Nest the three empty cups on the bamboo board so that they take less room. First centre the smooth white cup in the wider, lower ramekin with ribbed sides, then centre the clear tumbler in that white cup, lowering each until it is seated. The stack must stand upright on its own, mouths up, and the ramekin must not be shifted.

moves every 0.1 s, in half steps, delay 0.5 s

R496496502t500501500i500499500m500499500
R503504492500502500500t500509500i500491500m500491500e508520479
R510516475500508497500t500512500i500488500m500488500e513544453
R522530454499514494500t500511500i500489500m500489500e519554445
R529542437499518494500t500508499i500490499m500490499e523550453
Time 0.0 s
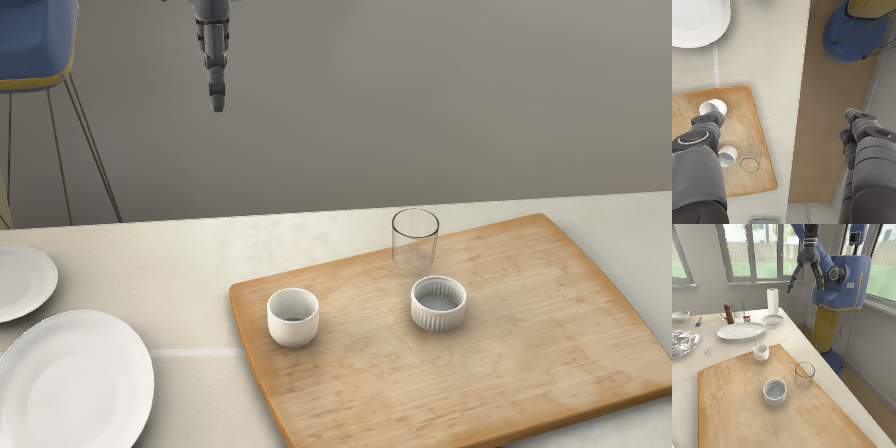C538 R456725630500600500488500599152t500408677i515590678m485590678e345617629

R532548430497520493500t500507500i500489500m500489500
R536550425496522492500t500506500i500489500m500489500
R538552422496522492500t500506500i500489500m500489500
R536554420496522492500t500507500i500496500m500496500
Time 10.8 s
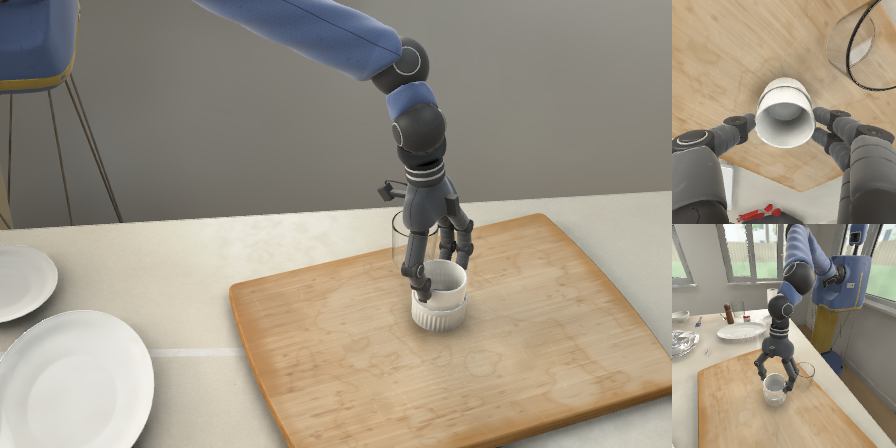C538 R546787577517598488555500583075t500451677i515547678m485550678e428666624

Rt500490500m500508500
hold
hold
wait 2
R497486505
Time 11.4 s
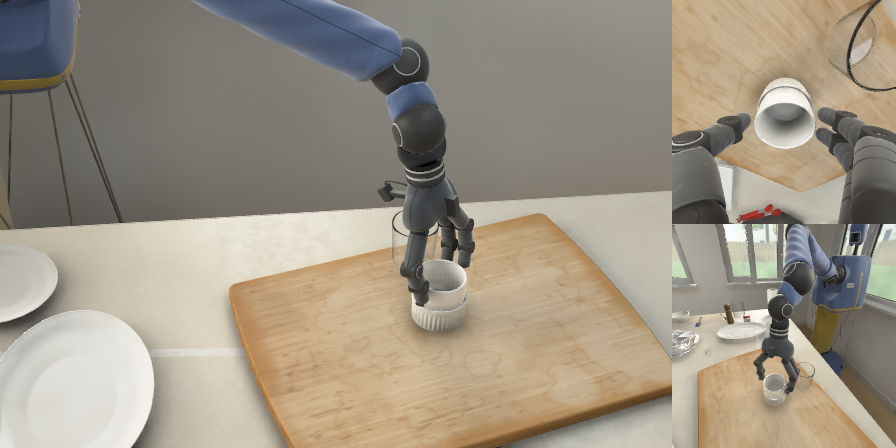C538 R546787577517598488555500583097t500440677i515558678m485560678e428666624

R495472507
R494454515
R489442529
R480446557
R473460584
R471476597
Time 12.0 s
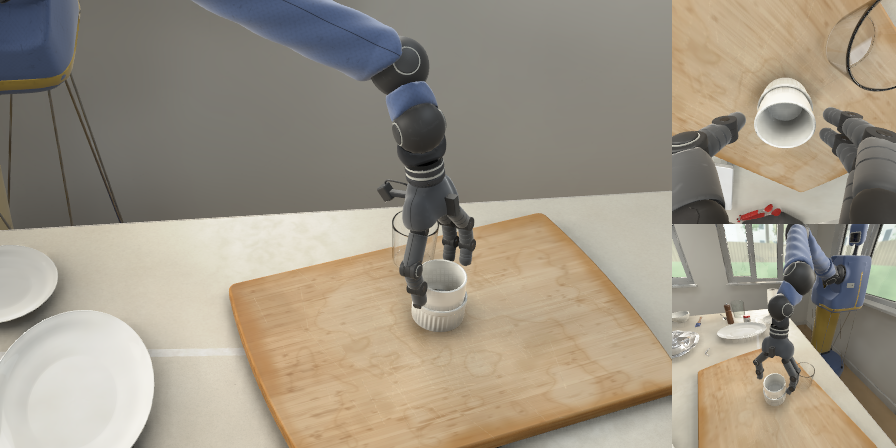C538 R546785578517598488555500583102t500437677i515561678m485562678e428664624

R471486600
R473494586
R478500566
R487506540
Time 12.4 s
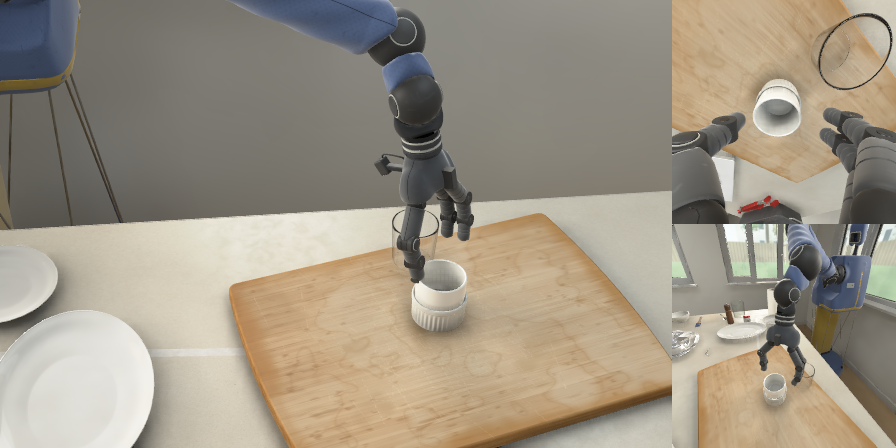C538 R544775586518598488555500584102t500437677i515561678m485562678e421656625

R493508517
R497506505
hold
hold
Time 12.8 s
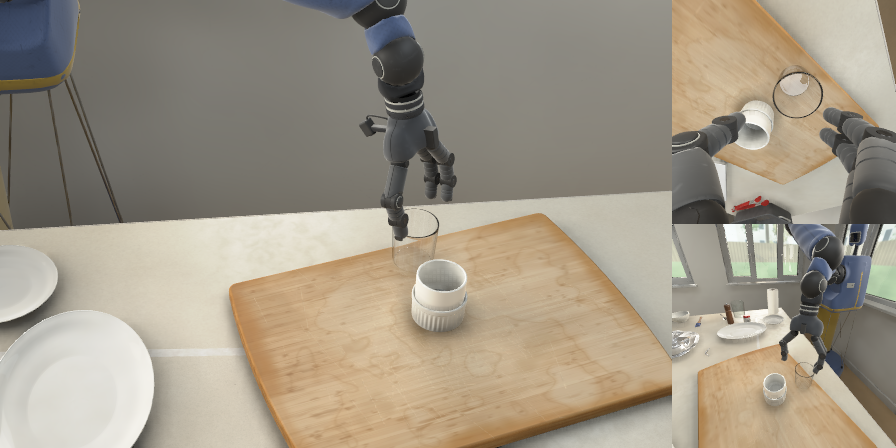C538 R538773606518598487555501583102t500437677i515561678m485562678e417651624

hold
hold
R499512502t500504500i500498500m500498500
R500528500t500505500i500499500m500499500
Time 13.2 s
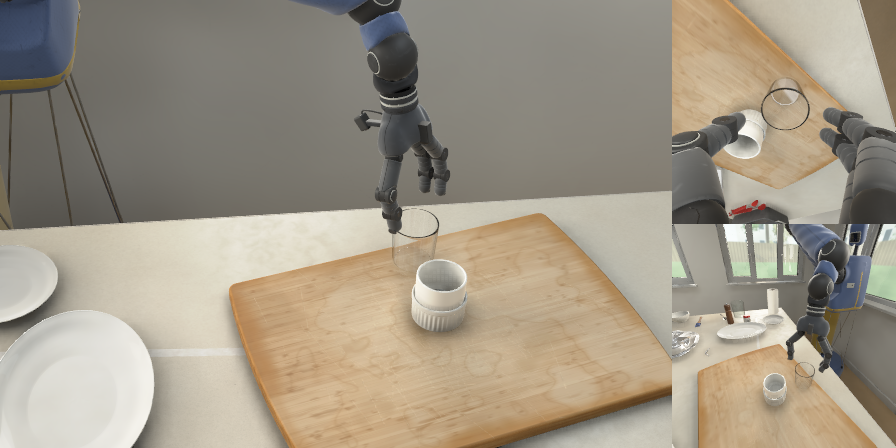C538 R538775609517598488555500583102t500437677i515561678m485562678e417651624

R500538497t500509500i500495500m500496500
R498540499t500499500i500499500m500500499
R496532502t500503500i500496500m500496500
R496518502t500497500i500499500m500498500
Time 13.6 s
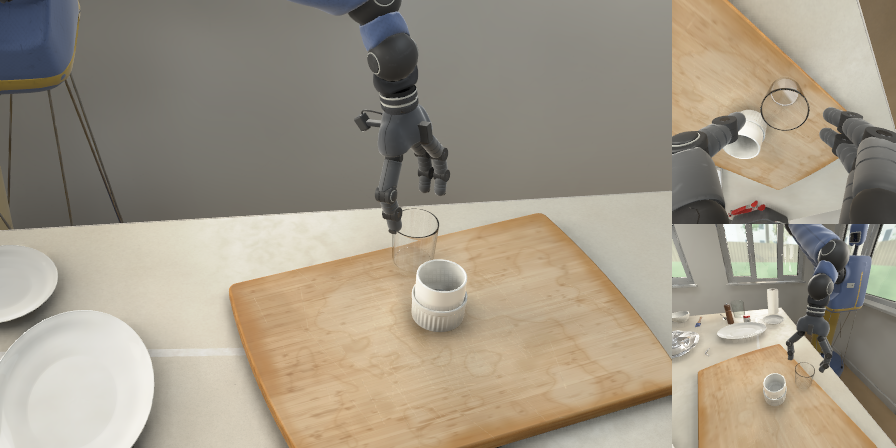C538 R538775609517598488555500583102t500437677i515561678m485562678e417652624

R498506503t500502500i500496500m500496500
Rt500498500i500501500m500499500
Ri500501500
Rm500501500
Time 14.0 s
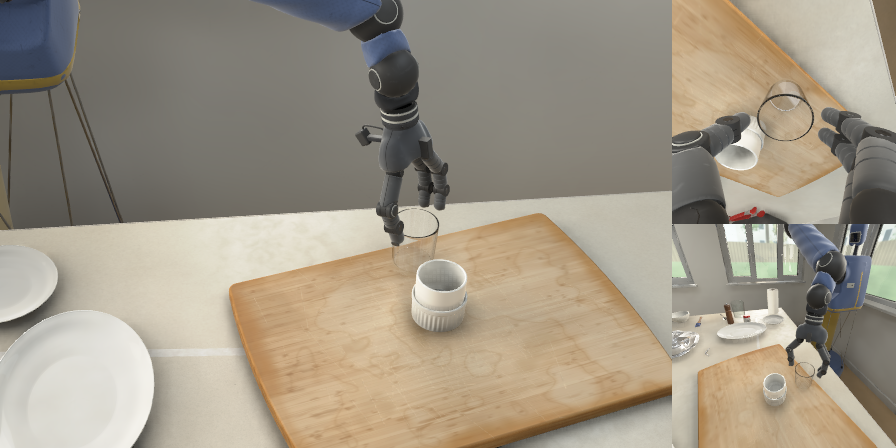C538 R538783609517598488555501583093t500444677i515558678m485559678e419655623

Rt500503500i500496500m500496500
Rt500512500i500488500m500488500
Rm500488500
Rt500511500i500488500m500488500
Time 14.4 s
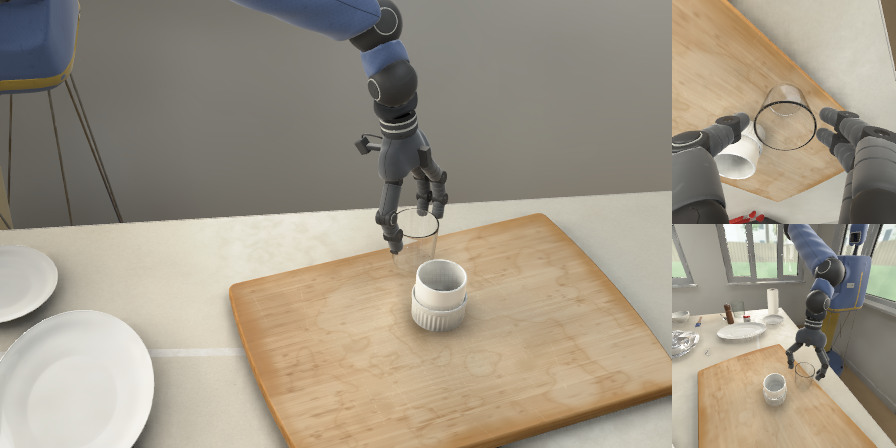C538 R538787609517598488555500583093t500441677i515557678m485557678e420657623

Ri500495500m500499500
Rt500503499i500498499m500496499
Rt500509498i500495499m500492499
Rt500513498i500491499m500488499
Rm500489499
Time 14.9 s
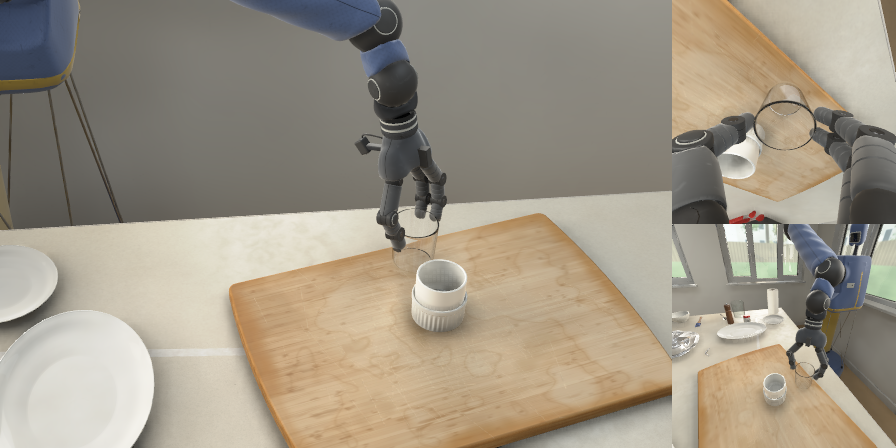C538 R538787609517598488555500583073t500452677i515546678m485547678e420657623

Rt500515498i500489499m500486499
R496492502
R496486502
R497474500
R498452499
R501430496
R501410484
R506404467
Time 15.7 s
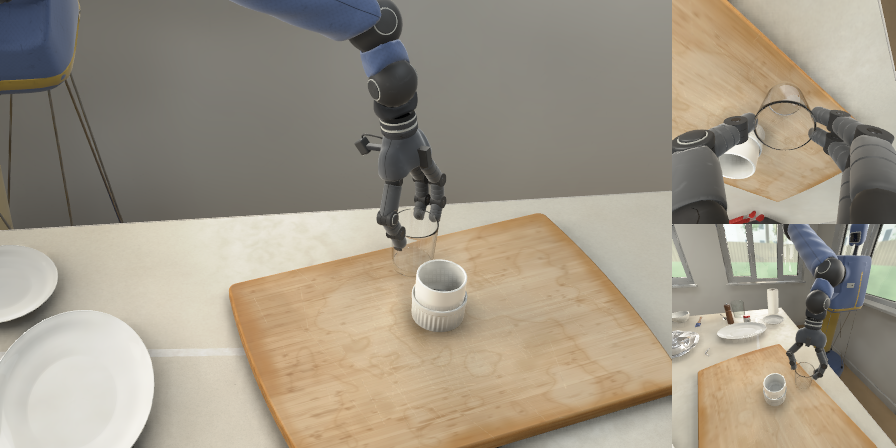C538 R538786609517598488555500583070t500453676i515545678m485546678e420657623

R515418444
R522440423
R526468408
R524486407
